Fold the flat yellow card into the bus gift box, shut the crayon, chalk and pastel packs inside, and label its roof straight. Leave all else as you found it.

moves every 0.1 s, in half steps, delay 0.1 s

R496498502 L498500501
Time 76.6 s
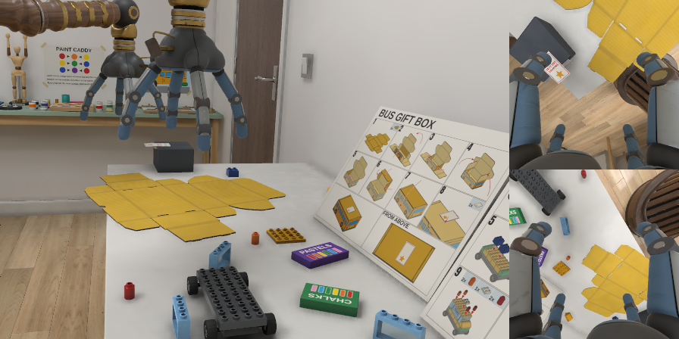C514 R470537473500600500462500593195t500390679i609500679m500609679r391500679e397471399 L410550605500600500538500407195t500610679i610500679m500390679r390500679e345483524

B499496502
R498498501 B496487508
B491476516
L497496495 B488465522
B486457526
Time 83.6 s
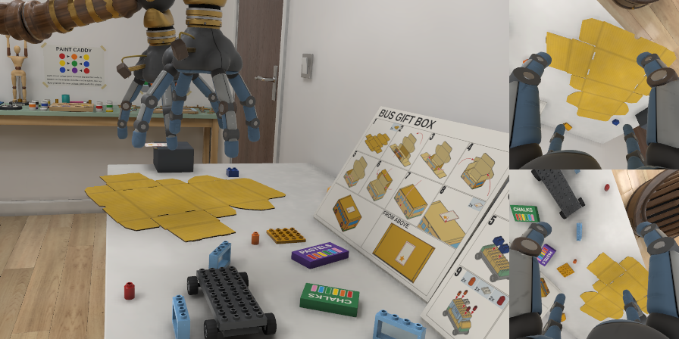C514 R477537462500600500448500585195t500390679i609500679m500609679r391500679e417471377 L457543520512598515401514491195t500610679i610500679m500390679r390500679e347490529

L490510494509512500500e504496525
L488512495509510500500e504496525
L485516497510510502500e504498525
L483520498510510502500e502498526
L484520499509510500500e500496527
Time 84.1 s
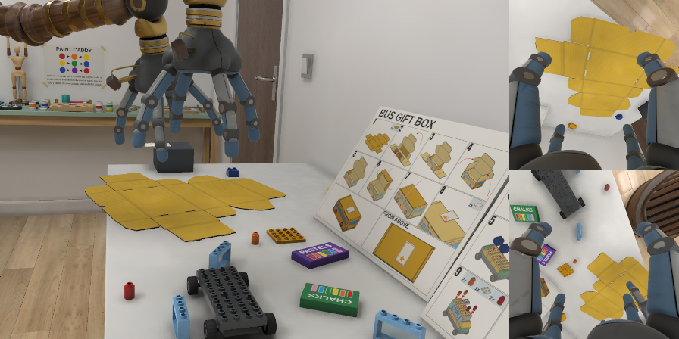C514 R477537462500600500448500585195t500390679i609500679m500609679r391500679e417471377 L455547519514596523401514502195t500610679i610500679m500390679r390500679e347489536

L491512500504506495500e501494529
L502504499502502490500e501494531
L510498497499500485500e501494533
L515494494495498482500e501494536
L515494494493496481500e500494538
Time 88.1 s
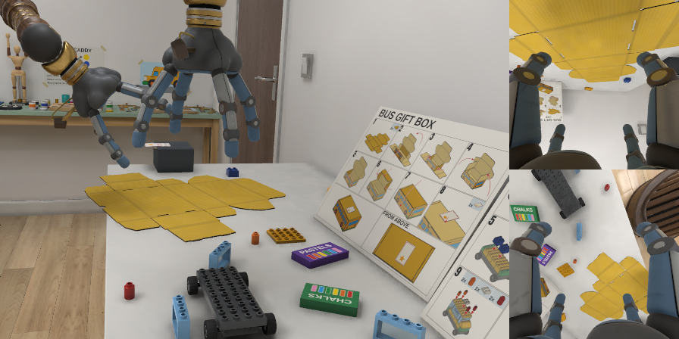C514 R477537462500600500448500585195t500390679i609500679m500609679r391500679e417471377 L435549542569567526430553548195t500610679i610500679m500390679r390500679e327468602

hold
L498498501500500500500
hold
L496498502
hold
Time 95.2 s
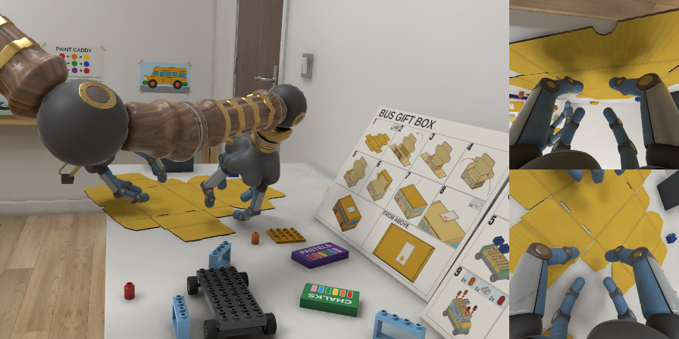C514 R491582517466580549583501556069t500451679i539500679m500539679r461500679e444525405 L442578531569567527430552549068t500549679i539500679m500461679r461500679e343527603

R499498503501502497500t500513500i487500500m500487500r513500500 Lt500487499i488500499m500512499r513500499
Rt500512500i488500500m500488500r512500500 Lt500487499i493500499m500507499r507500499
Rt500511500i493500500m500495500r505500500 Lt500487500i495500500m500505500r505500500
Rt500512500i494500499m500494499r506500499 Lt500497500i498500499m500502499r502500499
Rt500512500i496500500 Lt500496498i489500496m500511496r511500496
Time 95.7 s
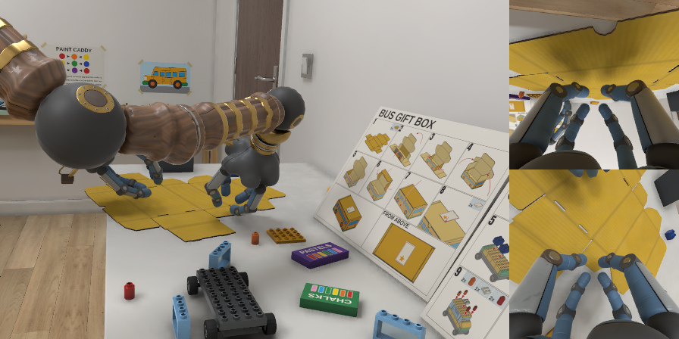C514 R491582518467580550584500555034t500470679i523500679m500524679r476500679e444526405 L442578531569567527430552549035t500529679i526500679m500474679r474500679e343527603

Rt500502499i494500498m500493498r507500498 Lt500498500i499500500m500501500r501500500
R496496500t500507496i484500493m500484493r516500493 Lt500496499i497500499m500503499r503500499
Rt500501500i499500500m500501500r499500500 L496496500t500492497i492500496m500508496r508500496
Rt500507498i494500497m500496497r504500497 Lt500499500i503500501m500497501r497500501
Rt500510496i491500494m500491494r509500494 Li501500500m500499500r499500500
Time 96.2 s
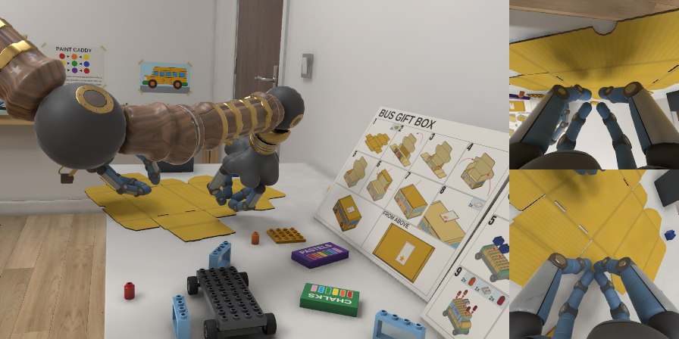C514 R491582518467580550584500555015t500479677i514500676m500515676r486500676e444526405 L442578531569567527430552549021t500523676i518500676m500482676r482500676e342527603

Rt500500501i505500502m500504502r496500502 Lt500498500i497500499m500503499r503500499
Rt500498501i501500501m500501501r499500501 Lt500493497i490500495m500510495r510500495
R497506499t500495503i507501504m500507504r493501504 L498512501t500495497i493500496m500507496r507500496
R497522499t500498502i505500503m500505503r495500503 L499538498t500503502i509500504m500491504r491500504
R497528499 L499550498
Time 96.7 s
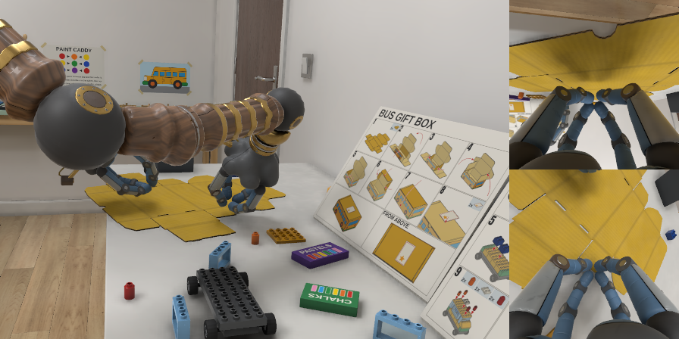C514 R491583518467580550584500555016t500481678i515500677m500516677r484500677e443526405 L442581531569567527430552549013t500519675i513500673m500487673r487500673e342527603

R498524501i503500501 L498544501i510500505m500490505r490500505
R498514501 L498530501e497504499
L497522499t500505503i505502502
R498506501r496500502 L500520500t500508505i507504503
L500518500500500500500t500511506i509506504
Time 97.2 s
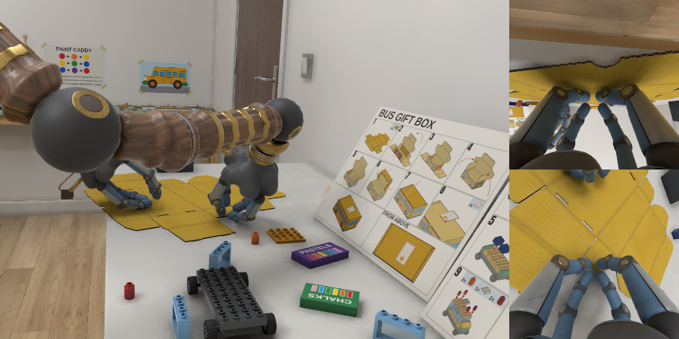C514 R491588517467580550584500555020t500480679i519500679m500520679r484500677e442528406 L442587531569567527430553549021t500517675i519495676m500476679r476500679e341529601

Rr494500503 Lt500513507i510506505
Rr493500503 Lt500515507i511507505
Rr492500504 Lt500517508i512508505
R496502505r491500504 Lt500519508i513509505
R492500511r490500504 Lt500520509i515510506
R489500517r489500504 Lt500522509i516511506
R485502519r490500504 Lt500523509i517511506
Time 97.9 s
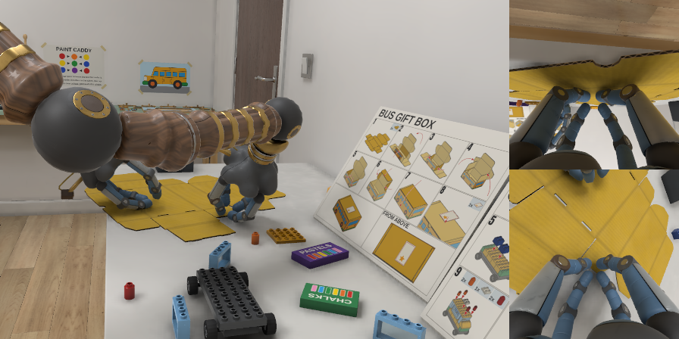C514 R490587519468580550584500555020t500480679i519500679m500520679r483500678e443528407 L442587531569567527430553549022t500518675i519496677m500476679r476500679e341530601

R486502516r490500504 Lt500524509i518512506
R490504512r490500505 Lt500525510i519512507
R491504509507500505500 Lt500526510i520512507
R494504505514500510500 Lt500526510i521511507
R494502505514500510500 Lt500527510i522511507
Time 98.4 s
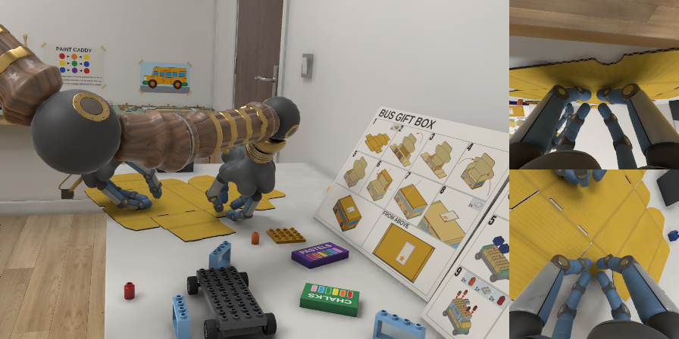C514 R489586520466578552584500554020t500480679i519500679m500520679r479500679e442529408 L442587530570566527431553549025t500520676i520499677m500476679r476500679e341530601

R492496506 Lt500527510i523511507
R491490509e504496498 Lt500528510i524511507
R493486508r497500502 L499524503i525511508
R493480508r501501500 Lt500529510
R491474509r505501498 Li526511508
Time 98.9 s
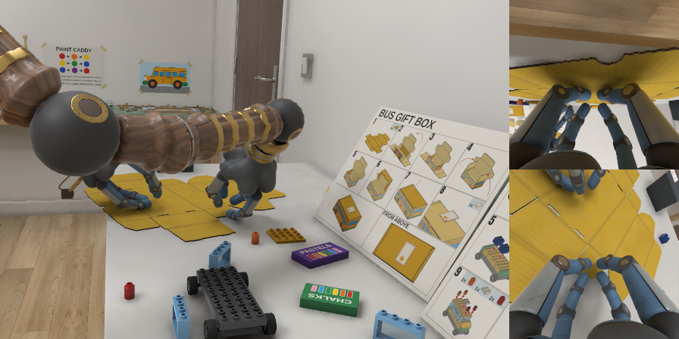C514 R489584521464575556584500554020t500480679i519500679m500520679r470500683e442529407 L442586530570566527431553549025t500521677i520500677m500476679r476500679e341530601

R490470512r510501496 Li527512508
R487468518r513500495 Lt500530510i528511508
R483470524r514500494 Li529511508
R480474526r515500494
R480482526r510500496 Li530510509
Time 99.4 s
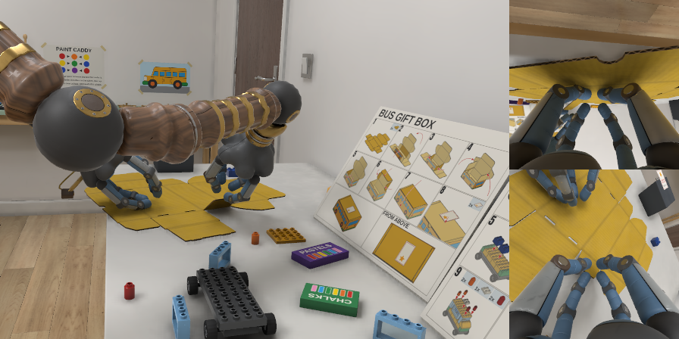C514 R487576524464575556584500554020t500480679i519500679m500520679r479500679e443527407 L442586530570566527431553549027t500522677i521501677m500476679r476500679e341530601

R485488519r504500499 Li531510509
R496494500495510507500t500495500i506500500m500506500r492500501
R508506476484528517500t500490500i510500500m500510500r486500502 Li532510509
R515516460476538524500r487500502e499496480 Lt500530509i533510509
R515518456474540525500e501492479 Li534510510
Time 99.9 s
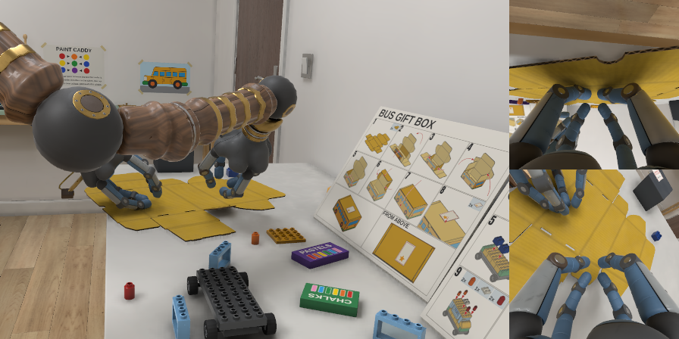C514 R486575523465576555590512542032t500473679i525500678m500526679r476500678e443528407 L442586530570566527431554549027t500522677i521501677m500476679r476500679e341530601

R512512467480532517500 Li535510510
R505506484489516508500r498500500
Lt500529510i536508510
Li537508510
R498500501500500500500 Li538508510
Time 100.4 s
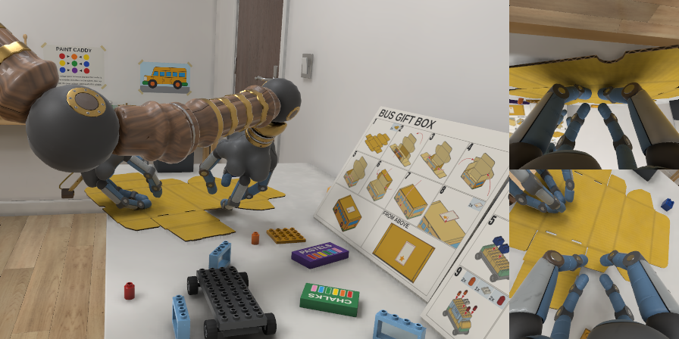C514 R488577517467579552594526522039t500470679i529500679m500530679r470500679e443527403 L442586530570566526431554549028t500523677i521501677m500476679r476500679e341529601

R500500500
Li539507510
R500506504498510510500 Lt500528509
R503520505497530529500 Li540507510
R503528505497536538500 Li541507510
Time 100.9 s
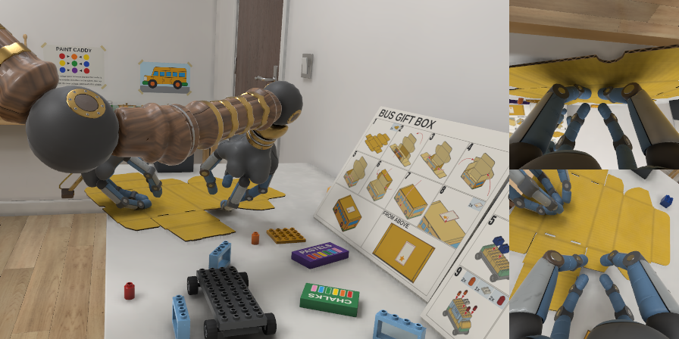C514 R488579518465577553593532515039t500470679i529500679m500530679r470500679e442527404 L442586530570566527431554549028t500523678i522501678m500476679r476500679e341529601

R504526503498530530500 Li541506510
R502522504498518517500 Li542506510
R499518503 Li543506510
R497512506500502500500 Lt500527509
R491504514 Li544506510
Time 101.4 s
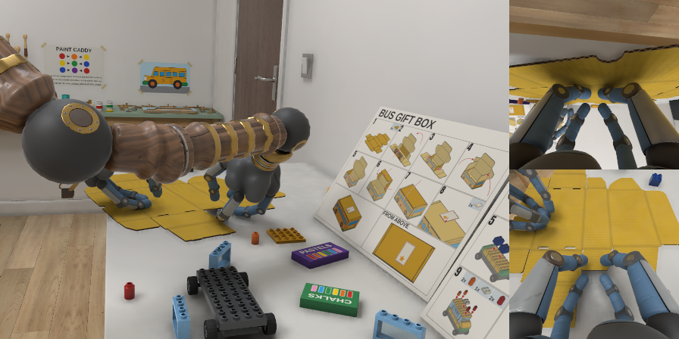C514 R489585518461571559587550497039t500470679i529500679m500530679r470500679e439532407 L442586530570566526431554549028t500523678i522501678m500476679r476500679e341529601

R489498517498498501500t500501499i499500499m500499499r502500499e510492511 Li544505510
R492496515496494505500t500505498i494500498m500494497r507500497
R498496514497492506500t500509496i488500495m500488494r513500494 Li545505510
R498496514497492506500t500512494i483500491m500482491r518500491 Lt500526509
R498496514495492507500t500510495i485500492m500485493r515500492
